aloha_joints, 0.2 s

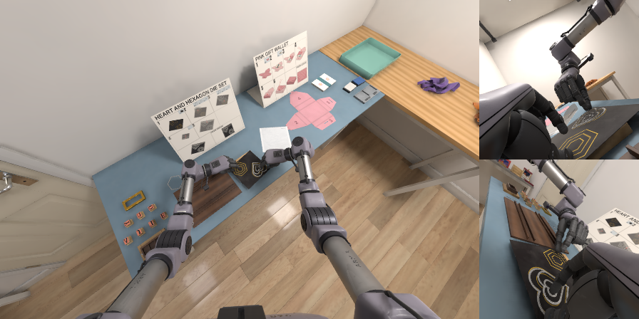R joints 29 6 60 59 -89 -89, 528 -156 35, -1 29 -96, 8 95 29, 9, tips 15 29 124, 22 64 125, 5 43 74, -11 40 66, -27 37 60. L joints 20 -3 61 80 -70 -91, 525 5 39, 16 -66 -74, -29 68 -67, 9, tips 15 -30 124, 22 -63 126, 5 -43 74, -11 -40 66, -27 -37 59. Torso joints 621. Base. Head -3 66. Camera 220 -3 831, 41 -2 -91, -5 -100 0
[0.352, -0.044, 1.060, 1.390, -1.216, -1.595, 0.09, 0.015, -0.030, 0.124, 0.022, -0.063, 0.126, 0.005, -0.043, 0.074, -0.011, -0.040, 0.066, -0.027, -0.037, 0.059, 0.504, 0.101, 1.043, 1.026, -1.560, -1.548, 0.10, 0.015, 0.029, 0.124, 0.022, 0.064, 0.125, 0.005, 0.043, 0.074, -0.011, 0.040, 0.066, -0.027, 0.037, 0.060, 0.621, 0.000, 0.000, 0.000, -0.052, 1.150]

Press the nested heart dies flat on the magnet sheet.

[0.351, -0.044, 1.054, 1.392, -1.215, -1.601, 0.18, 0.013, -0.021, 0.126, 0.022, -0.064, 0.126, 0.005, -0.043, 0.074, -0.012, -0.040, 0.066, -0.027, -0.038, 0.059, 0.530, 0.094, 0.999, 1.016, -1.591, -1.594, 0.11, 0.015, 0.028, 0.124, 0.022, 0.064, 0.126, 0.005, 0.043, 0.074, -0.011, 0.039, 0.066, -0.027, 0.037, 0.060, 0.621, 0.000, 0.000, 0.000, -0.054, 1.150]
